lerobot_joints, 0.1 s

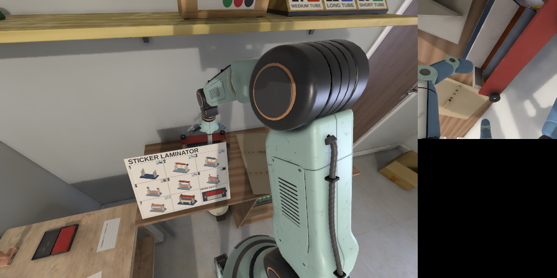R joints -8 21 99 -4 47 16, 521 61 208, 14 -2 -99, 98 -11 14, 142, tips 0 -30 141, 94 50 132, -94 50 132. Torso joints 312. Base. Camera 47 188 715, 67 -19 -72, -27 -96 0
{"j1.pos": -7.6, "j2.pos": 21.5, "j3.pos": 99.5, "j4.pos": -3.5, "j5.pos": 46.6, "j6.pos": 16.1, "grip.pos": 100, "thumb_x.pos": 0.0, "thumb_y.pos": -30.3, "thumb_z.pos": 140.6, "index_x.pos": 93.8, "index_y.pos": 49.5, "index_z.pos": 131.9, "middle_x.pos": -94.4, "middle_y.pos": 49.9, "middle_z.pos": 131.7, "t1.pos": 311.7, "forward.pos": 0.0, "left.pos": 0.0, "turn_left.pos": 0.0}

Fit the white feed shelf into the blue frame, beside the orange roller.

{"j1.pos": -6.9, "j2.pos": 19.8, "j3.pos": 97.6, "j4.pos": -4.3, "j5.pos": 48.2, "j6.pos": 15.7, "grip.pos": 100, "thumb_x.pos": 0.0, "thumb_y.pos": -29.3, "thumb_z.pos": 139.6, "index_x.pos": 93.8, "index_y.pos": 49.7, "index_z.pos": 131.8, "middle_x.pos": -94.5, "middle_y.pos": 49.9, "middle_z.pos": 131.6, "t1.pos": 311.6, "forward.pos": -0.1, "left.pos": 0.0, "turn_left.pos": 0.0}
